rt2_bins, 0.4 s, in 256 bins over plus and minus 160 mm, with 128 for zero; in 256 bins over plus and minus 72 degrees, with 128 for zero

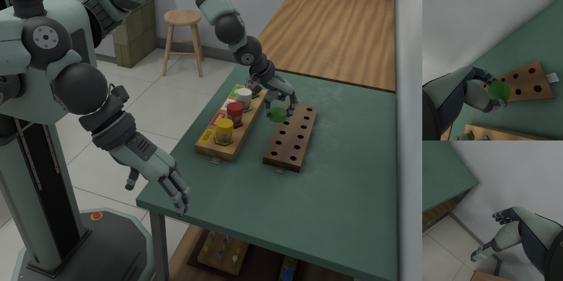R 492 -265 231, 0 0 -100, 100 0 0, 81, tips 13 -10 103, 18 89 104, 3 90 105, -11 90 102. L 595 221 118, 1 0 -100, -86 -52 -1, 39, tips 12 -13 104, 20 -64 105, 6 -65 105, -8 -34 49. Base. Camera 713 -635 667, -27 75 -61, 93 36 3

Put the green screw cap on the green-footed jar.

0 128 128 128 128 128 128 0 128 128 128 128 128 128 128 128 128 128 128 128 79 204 129 128 128 180 177 129 128 128 128 128 128 128 128 128 128 127 127 128 128 128
